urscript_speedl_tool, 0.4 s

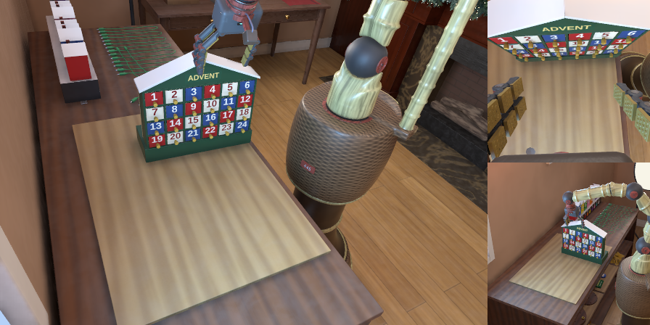R -11 387 816, -16 92 36, 91 0 41, 110. Camera 778, 7 65 76, 99 -11 0

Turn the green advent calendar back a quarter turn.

speedl(in_tool([0.034, -0.003, 0.019, 0.11, -0.07, -0.31]), a=5)
rq_move(66)
